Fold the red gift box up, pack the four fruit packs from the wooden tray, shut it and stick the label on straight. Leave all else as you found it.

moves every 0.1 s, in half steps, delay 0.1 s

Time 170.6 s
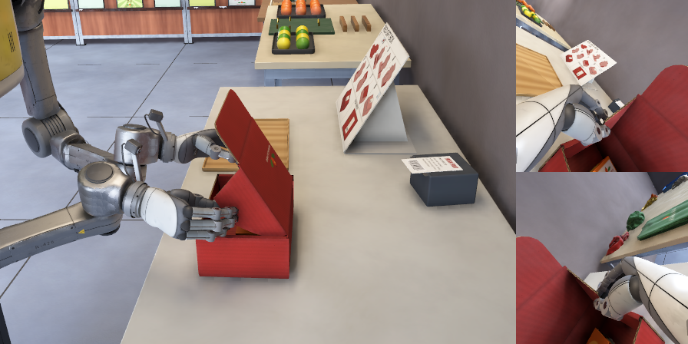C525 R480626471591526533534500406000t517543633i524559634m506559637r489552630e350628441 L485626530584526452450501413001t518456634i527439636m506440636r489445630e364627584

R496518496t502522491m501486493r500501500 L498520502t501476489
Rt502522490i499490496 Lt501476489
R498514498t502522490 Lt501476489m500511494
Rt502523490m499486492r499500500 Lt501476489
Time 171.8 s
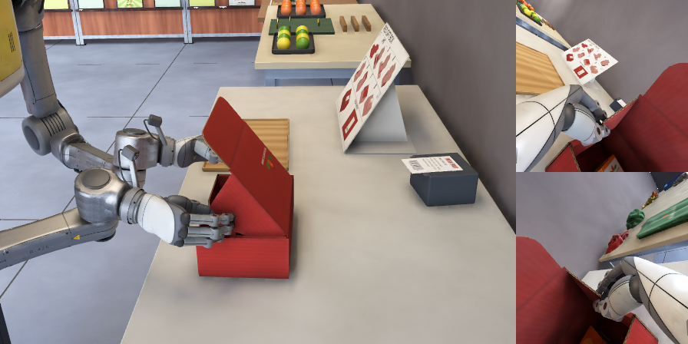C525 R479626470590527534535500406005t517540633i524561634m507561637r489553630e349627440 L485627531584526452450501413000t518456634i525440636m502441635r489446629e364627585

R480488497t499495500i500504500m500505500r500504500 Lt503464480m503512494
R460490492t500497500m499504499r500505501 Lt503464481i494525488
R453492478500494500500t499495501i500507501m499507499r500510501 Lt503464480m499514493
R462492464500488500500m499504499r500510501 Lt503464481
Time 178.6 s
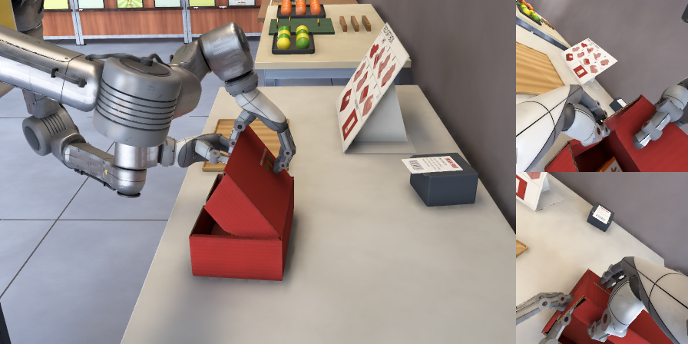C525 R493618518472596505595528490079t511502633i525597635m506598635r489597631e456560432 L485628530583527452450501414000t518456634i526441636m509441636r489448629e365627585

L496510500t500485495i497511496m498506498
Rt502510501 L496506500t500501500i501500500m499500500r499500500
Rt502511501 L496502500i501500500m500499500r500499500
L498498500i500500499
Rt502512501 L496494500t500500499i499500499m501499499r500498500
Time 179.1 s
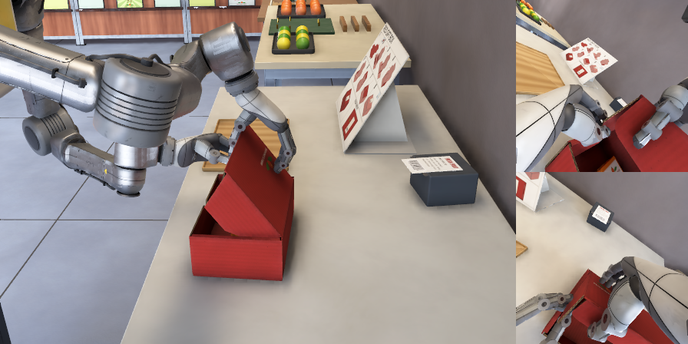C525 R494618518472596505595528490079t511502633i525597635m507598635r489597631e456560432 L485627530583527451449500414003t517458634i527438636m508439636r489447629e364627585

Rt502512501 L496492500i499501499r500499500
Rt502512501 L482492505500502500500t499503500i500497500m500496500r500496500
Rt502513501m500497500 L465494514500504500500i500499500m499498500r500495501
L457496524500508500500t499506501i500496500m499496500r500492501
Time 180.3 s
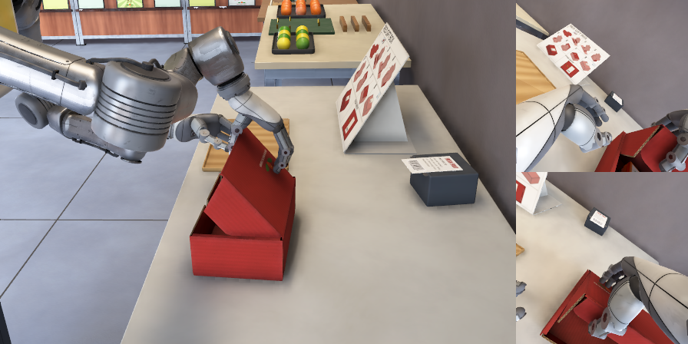C525 R492620518486599503598514489075t511507634i525597635m506598636r489597631e454563432 L481623552560527425422500437022t515469634i525430635m507430636r489430631e356615616

R482532501497500472500t501509501m500495500 L549482548500534500500e571438594
R482534501497500472500i499498500 L552480531512524499500e576446572
R484534499497500472500t501508501 L554480507528508497500m500499500e581458548
R484534499497500472500t501507500m500494499 L557482487538498494500e590466531
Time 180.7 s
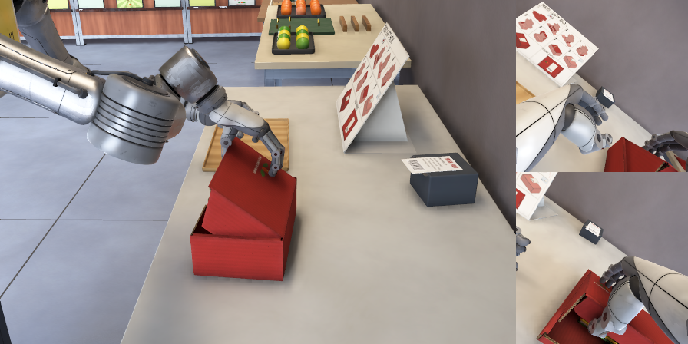C525 R489625519508600499599492489075t511508634i524598635m506599636r489597631e452568433 L491620560544531416411503454026t515470634i525428635m507429636r489428632e371604631

R486534499495500474500t501505500i500499500m500495499r500502500 L559484481540494492500e595464525
R482520501497502490500t500500501i500503501m500498500r500505500 L559484483540494492500e597462519
R474500503503506512500t500501501i500499501m500495500r500501500 L559484483540496492500
R472492503505506528500t500499501i500501501m500497501r500502500e502494502 L557482481540496494500
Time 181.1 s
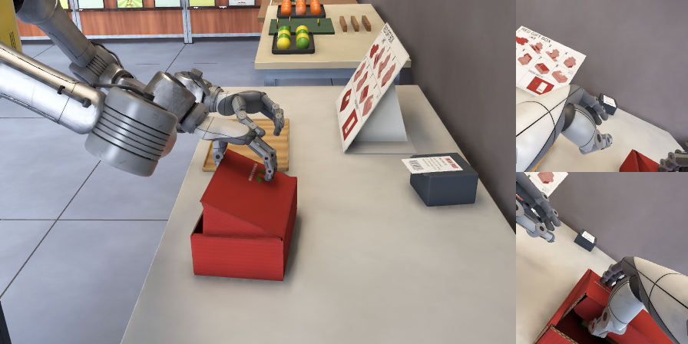C525 R487629519522598497597478488080t511505635i524601636m507602635r489601631e451572436 L503618558549550429413521455026t515471634i525428635m507428636r489428632e390597635

R478492503504502530500t499497500i500503500m500498500r500505500 L557484481540496494500
R484498501504500530500t499493500i500507500m500502501r500509500 L559486483540496492500
R488504501503500528500t498489499i500508500m500504501r500510500 L563492481540496492500
R492506498503500526500t499490497m500503501r500508500 L567498478540496492500e584482466
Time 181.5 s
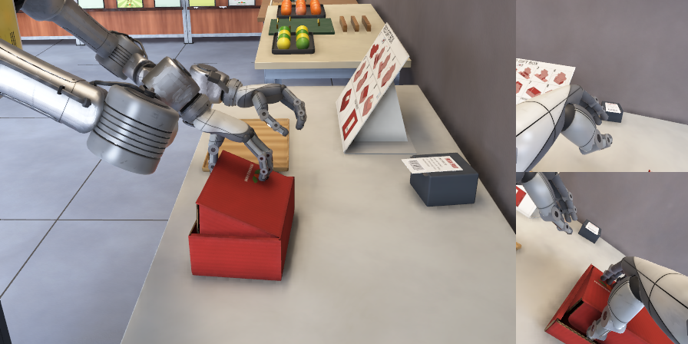C525 R483627520503600500599497486096t510497635i525609635m507609635r489607632e451571435 L516616555554565446416537461026t515471634i525428635m507428636r489428632e407592632

R494508498503500522500t499493499i500504499m500503501 L573504476538496492500e584486458
R496514498503500516500i500501500 L579512476538496492500e581492446
R496518498503500510500 L583520476538494494500e577496436
R496514498502500506500i500499500 L589526473538494494500e574498426
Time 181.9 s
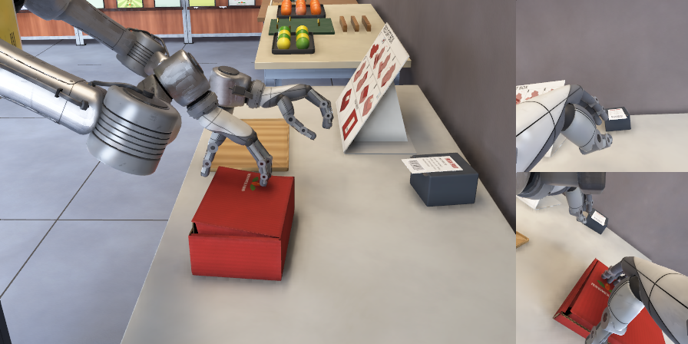C525 R482630520491600501599509486104t509489633i525612635m506612636r489613632e451571434 L535619551560574469420553471026t515471634i525428635m507428636r489428632e423590622

R496510498t500501500 L591532473536496492500e572500416
Rm500501500 L567524480526498495500
L530510490
hold
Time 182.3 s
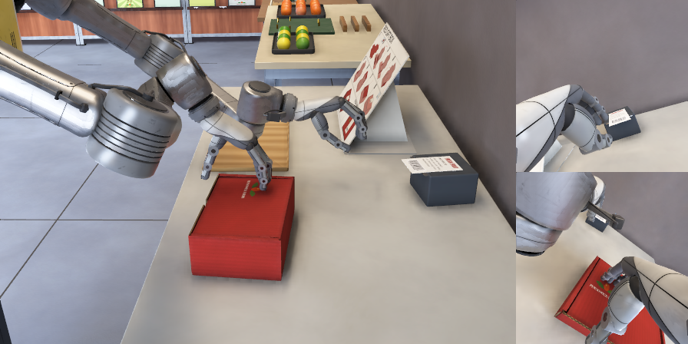C525 R482630520491600501599509486104t509490633i524608636m507612636r489613632e451571434 L549624548563576484422560480026t515471634i525428635m507428636r489428632e433590610

Rm500502500
R498504498 L498500500
R500486498 L528514491510498497500
R500460496 L567530480524498495500
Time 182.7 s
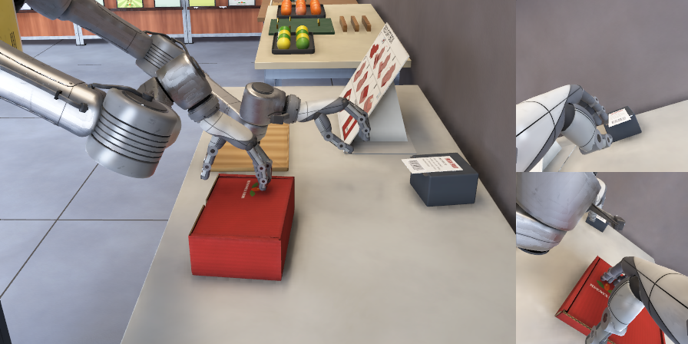C525 R481630520490600501598510485104t509490633i524608636m506614635r489613632e451571434 L550625548563576486423561481026t515471634i525428635m507428636r489428632e434590608

R501442488 L595540471534496494500e566490386
R499440476m500499500e511466475 L601542471536496492500e569480366
R500448458502500500500e504470456 L571526478528496495500
R501460438502500500500e495474434 L528508491
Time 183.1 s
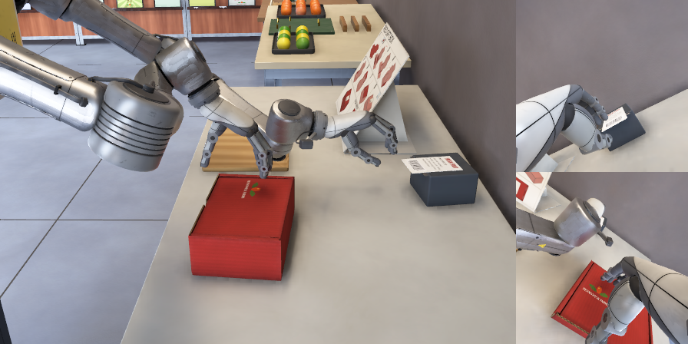C525 R482620517490599502598510486104t509490633i524608636m506614635r489613632e453565429 L568633544567575503426567492026t515471634i525428635m507428636r489428632e446587586

R502470418504500500500e483478413
R505478404504500498500e473480399
R507482396506500498500e462482394
R508482391e456476394
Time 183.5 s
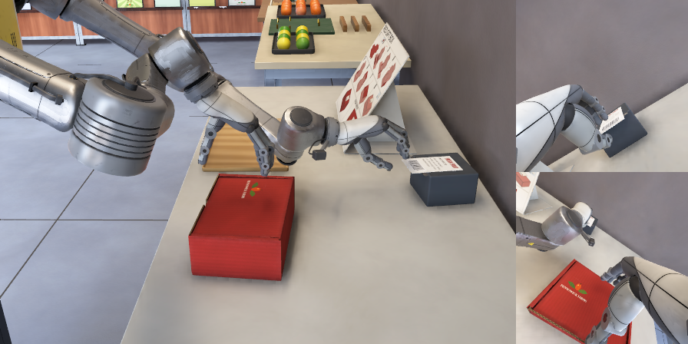C525 R483614500491600505599509486104t509490633i524608636m506613635r489613632e448561409 L570633544567574506426567494026t515471634i525428635m507428636r489428632e447587585

R506484394504502500500e451476398 L498498498
R507484396506502498500e445472403
R505482396
R504482394504500498500
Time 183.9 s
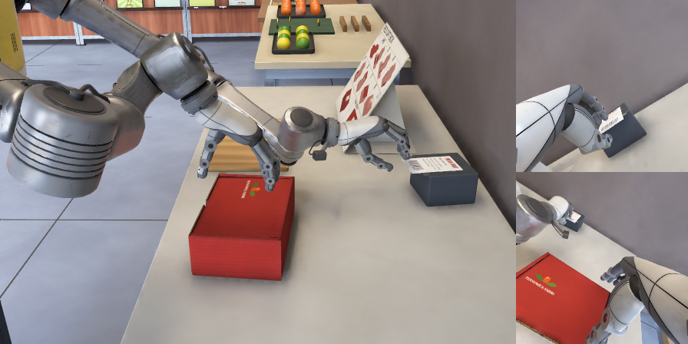C525 R485611478493599509599508486104t509490633i524608636m506613635r489613632e436555389 L570634543566575506426567494026t515471634i525428635m507428636r489428632e447587584

R506482394506500498500
R507482396506500498500
R507482396506502498500e428452432
R507484396
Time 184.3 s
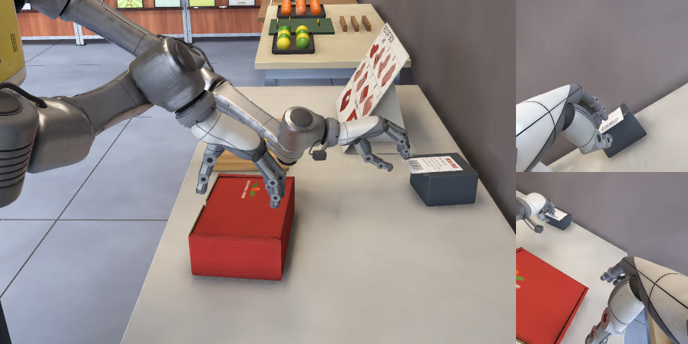C525 R487607454494599513599508486104t509490633i524608636m506613635r489613632e421548372 L570633543566575506426567494026t515471634i525428635m507428636r489428632e447587584

R504486424504502498500
R500492466502500500500
R498498496500500500500
R500498504
